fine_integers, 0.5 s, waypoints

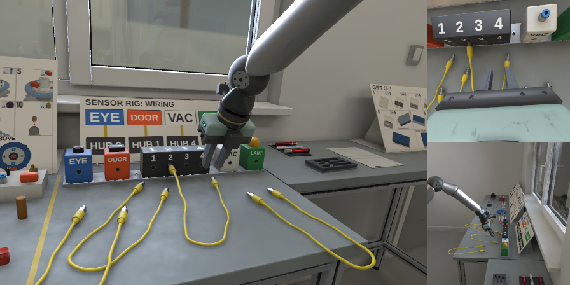R 321 -566 73, 8 -40 -91, -100 -5 -6, 26. Camera 573 4 296, -39 -88 -27, -92 38 9
32074,-56552,7343,20587,-19794,5022,2642

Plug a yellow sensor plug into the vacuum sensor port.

17424,-47403,6624,21689,-18507,4366,2642
